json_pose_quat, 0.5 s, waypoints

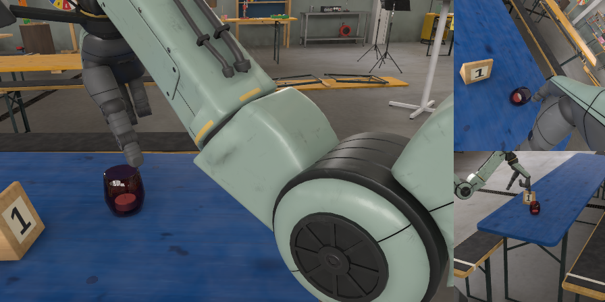R 503 438 931, -13 -20 -97, 91 37 -20, 82, tips 19 -13 147, 20 123 149, 8 52 90, -13 49 80. Camera 61 302 1116, 91 0 -41, -1 -100 -2
{"arm": {"position": [0.503, 0.438, 0.931], "rotation": [0.000, -0.550, -0.826, 0.120], "gripper": 0.082, "thumb": [0.019, -0.013, 0.147], "index": [0.020, 0.123, 0.149], "middle": [0.008, 0.052, 0.090], "ring": [-0.013, 0.049, 0.080]}}

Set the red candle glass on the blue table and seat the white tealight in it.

{"arm": {"position": [0.498, 0.435, 0.938], "rotation": [0.001, -0.550, -0.826, 0.125], "index": [0.020, 0.125, 0.149], "middle": [0.008, 0.052, 0.089]}}
